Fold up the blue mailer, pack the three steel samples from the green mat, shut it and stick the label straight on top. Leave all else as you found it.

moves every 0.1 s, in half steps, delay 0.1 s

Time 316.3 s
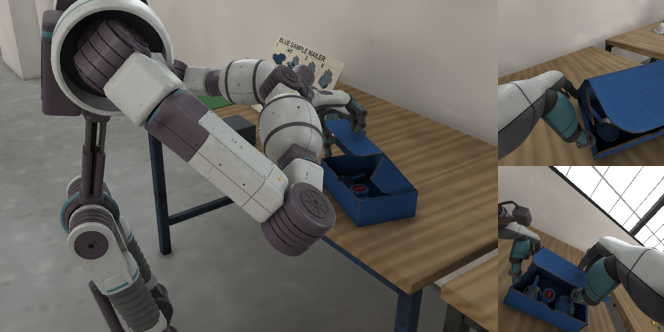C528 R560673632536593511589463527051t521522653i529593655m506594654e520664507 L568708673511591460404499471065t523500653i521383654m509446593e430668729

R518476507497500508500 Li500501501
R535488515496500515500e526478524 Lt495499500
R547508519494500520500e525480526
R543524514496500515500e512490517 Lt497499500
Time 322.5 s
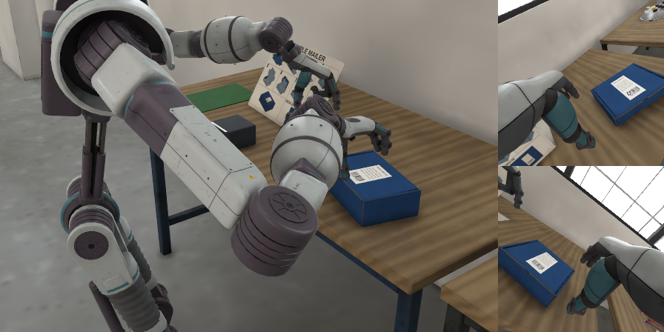C528 R568677597529594519578465552100t521498653i530618655m506618655e506638459 L547678686503598483401500484068t522503653i522382655m509446593e420646747

hold
hold
R499504498
L499502498
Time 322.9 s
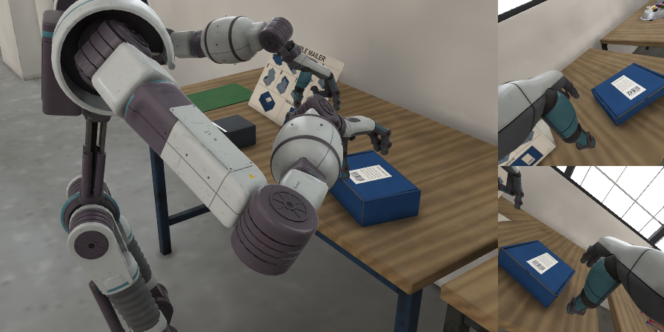C528 R568676597529594519578465552100t521498653i530618655m506618655e506638459 L547678686503598483401500484068t522503653i522382655m509446593e420646747

R500504500
R500502500
hold
hold
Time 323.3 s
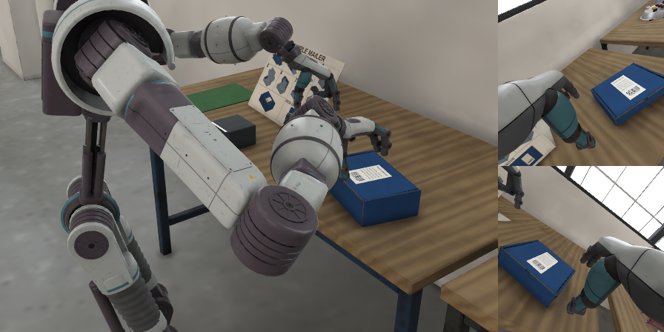C528 R568677597529594519578465552100t521498653i530618655m506618655e506638459 L547678686503598483401500484068t522503653i522382655m509446593e420646747

hold
hold
hold
hold
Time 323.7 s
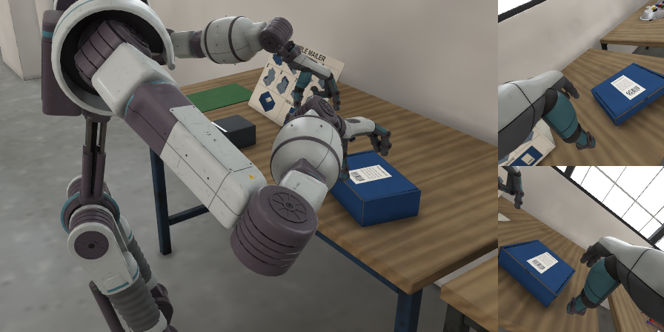C528 R567677597529594519578465552100t521498653i530618655m506618655e506638459 L547678686503598483401500484068t522503653i522382655m509446593e420646747

hold
hold
hold
hold
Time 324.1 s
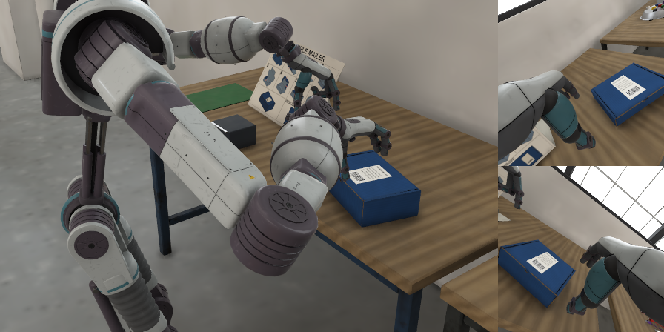C528 R567677597529594519578465552100t521498653i530618655m506618655e506638459 L547678686503598483401500484068t522503653i522382655m509446593e420646747

done
